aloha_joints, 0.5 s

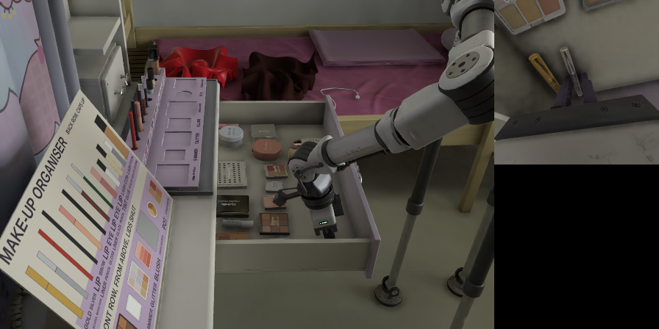R joints -65 88 136 110 99 63 145, 525 137 16, -30 7 -95, -20 -98 0, 18. Torso joints 664. Base. Camera 884 899 804, -17 -80 -58, -98 20 2
[-1.138, 1.527, 2.372, 1.917, 1.726, 1.098, 2.533, 0.16, 0.664, 0.000, 0.000, 0.000]

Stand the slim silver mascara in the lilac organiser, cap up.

[-1.014, 1.402, 2.301, 1.678, 1.537, 1.409, 2.657, 0.16, 0.666, 0.000, 0.000, 0.000]
